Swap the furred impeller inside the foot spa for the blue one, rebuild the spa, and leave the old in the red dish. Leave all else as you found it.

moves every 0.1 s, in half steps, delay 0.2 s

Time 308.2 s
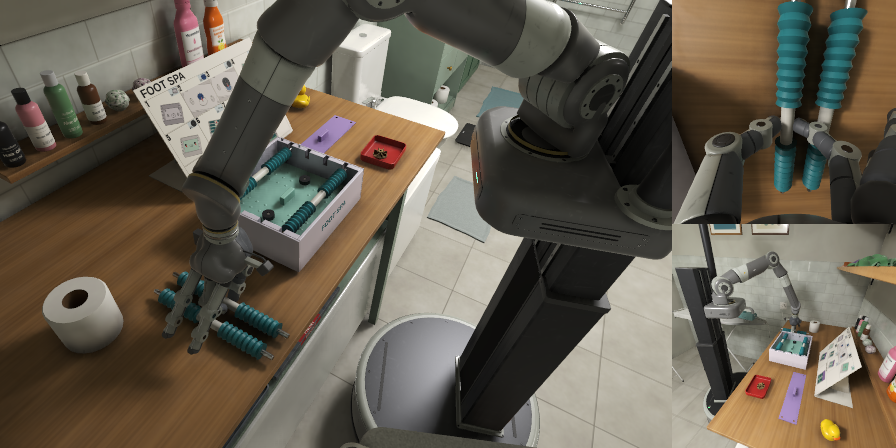C544 R456675375496600493452492413013t500485675i530626655m500521677r470626655e513524378

R509404521500514500500e543430502
R518402543500528500500e551424512
R531412567500542500500e553430516
R539426583498554499500e547438520
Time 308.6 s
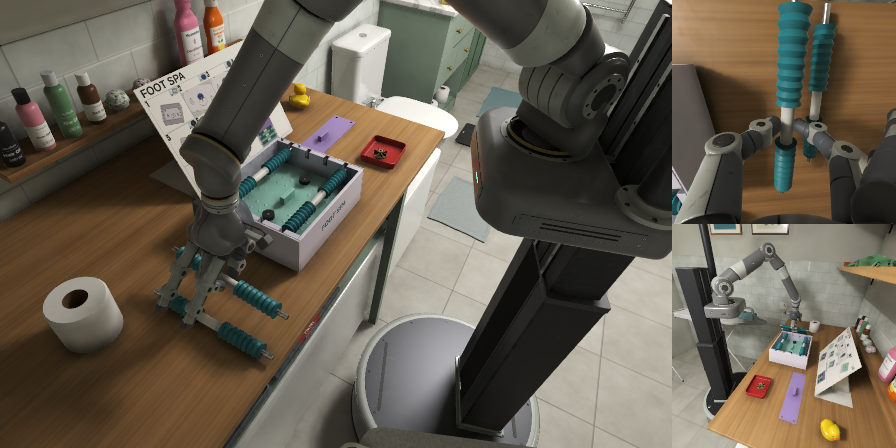C544 R457659379495600493445491417013t500485675i530626655m500521678r470626655e519514377

R543442591498560499500e542448521
R542458595500562500500e533460519
R542470595500562500500e527470517
R542478595500562500500e520478517
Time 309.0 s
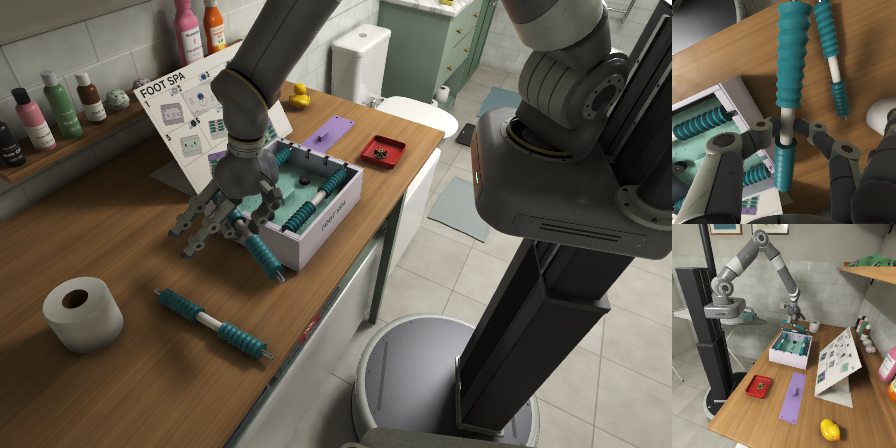C544 R467643400491599495413490453013t500485675i530626655m500521678r470626655e532497383

R542484595500562500500e514484515
R542492595502562501500e507490515
R542498595502562501500e498496516
R543506593500562500500e490504517
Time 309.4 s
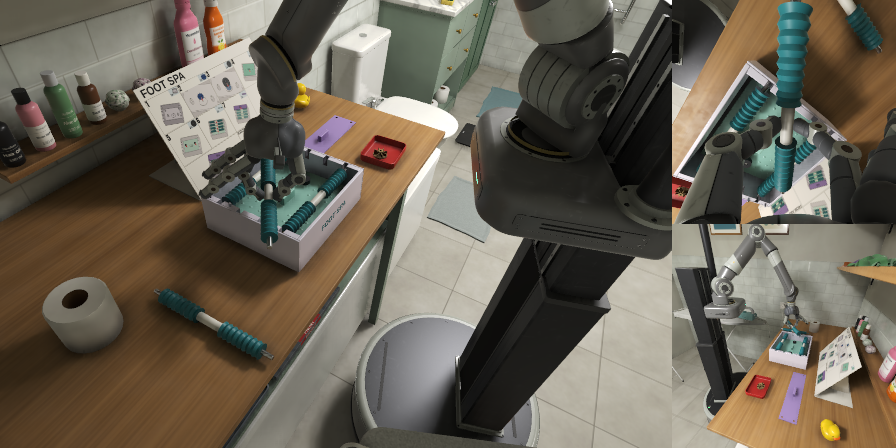C544 R475639419489599499401489493013t500485675i530626655m500521678r470626655e535493387

R541516589502558501500e483512517
R531526572502546501500e476518520
R522534551502534501500e471522519
R513540527502518501500
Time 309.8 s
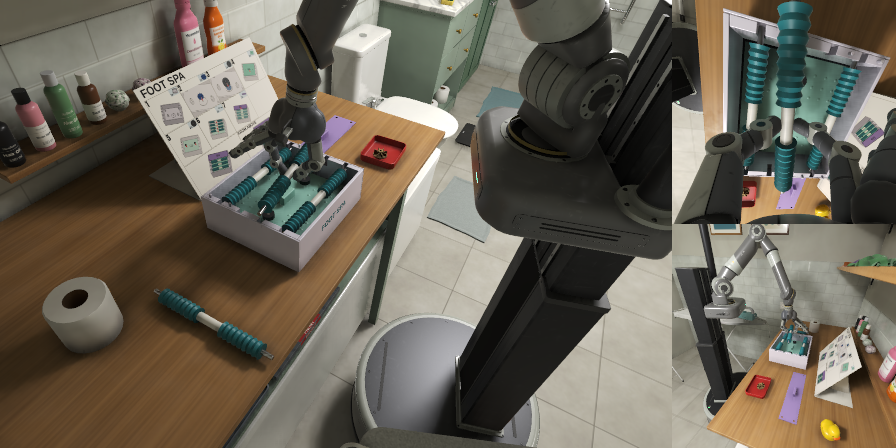C544 R484642439489599504408488538013t500485675i530626655m500521678r470626655e533494391

R504540508
R502524501500500500500
hold
hold
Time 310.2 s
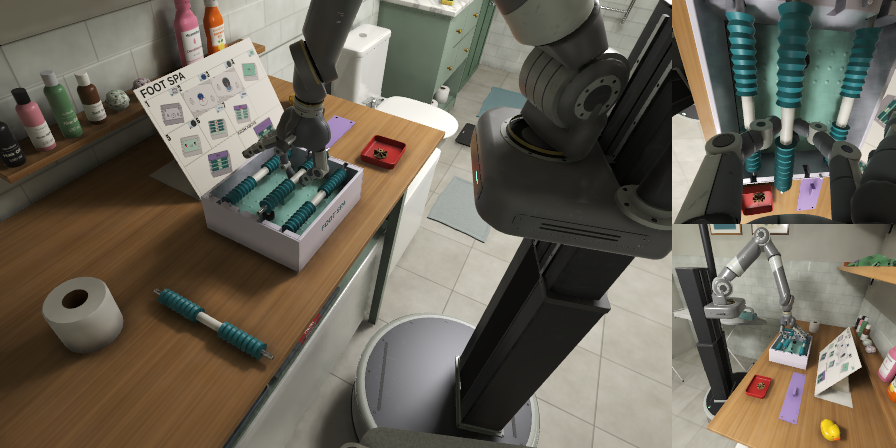C544 R487650444489599506414488549013t500485675i530626655m500521678r470626655e527499396

hold
R498500499
hold
R498500499
hold
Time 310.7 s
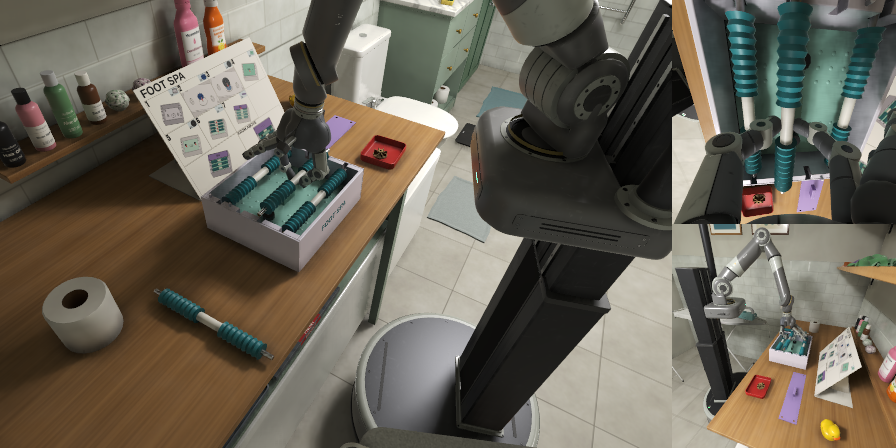C544 R487650444489599505413488549013t500485675i530626655m500521678r470626655e527499396

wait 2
R500510500
R502520501
R500528503
R500532500
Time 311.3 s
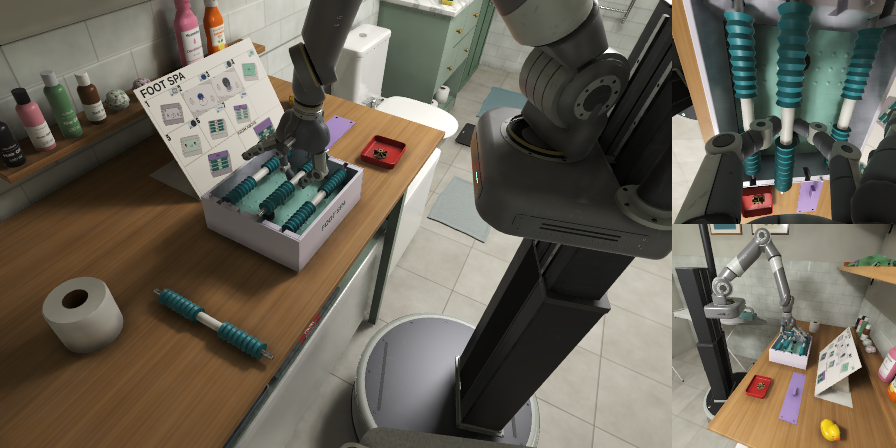C544 R486651444489599505413488548013t500485675i530626655m500521678r470626655e526500397

R501528498
R500520500
R500510500
hold
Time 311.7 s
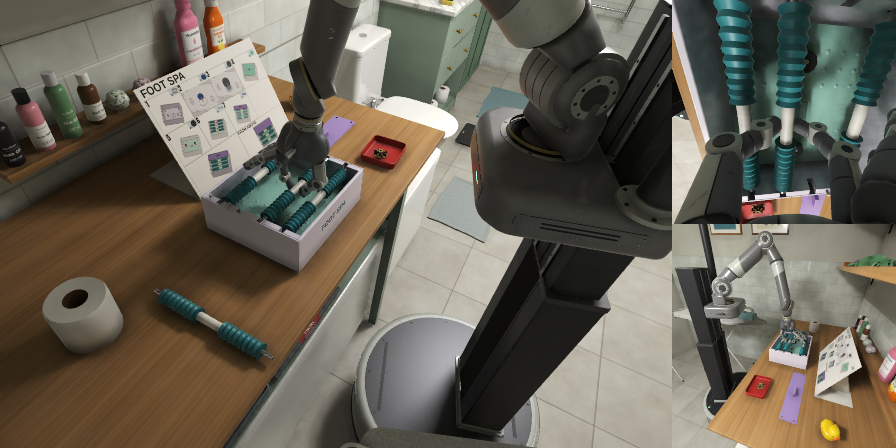C544 R486658444489599505413488549013t500485675i530626655m500521678r470626655e522504400

hold
hold
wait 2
R502498501
hold
